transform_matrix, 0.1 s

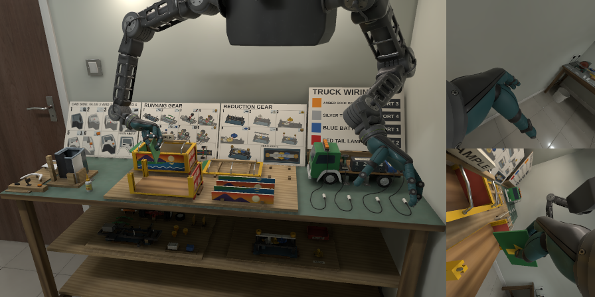R 159 -449 184, 42 55 -72, -58 77 26, 0, tips 15 40 124, 24 53 125, 6 54 125, -10 43 56. L 323 398 281, 74 -8 -67, -1 -99 12, 96, tips 15 12 123, 21 -106 124, 4 -106 125, -13 -107 122. Base. Camera 1062 425 642, -80 -49 -36, -51 86 -3
right matrix: -0.702 -0.576 0.418 0.159 -0.306 0.775 0.554 -0.449 -0.643 0.261 -0.720 0.184; gripper: 0.000; thumb: 0.015 0.040 0.124; index: 0.024 0.053 0.125; middle: 0.006 0.054 0.125; ring: -0.010 0.043 0.056
left matrix: 0.677 -0.005 0.736 0.323 0.084 -0.993 -0.085 0.398 0.731 0.119 -0.672 0.281; gripper: 0.096; thumb: 0.015 0.012 0.123; index: 0.021 -0.106 0.124; middle: 0.004 -0.106 0.125; ring: -0.013 -0.107 0.122
base: 0.000 0.000 0.000

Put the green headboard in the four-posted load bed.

right matrix: -0.736 -0.464 0.494 0.196 -0.193 0.842 0.504 -0.491 -0.649 0.275 -0.709 0.181; thumb: 0.019 0.060 0.116; index: 0.022 0.043 0.122; middle: 0.005 0.045 0.120
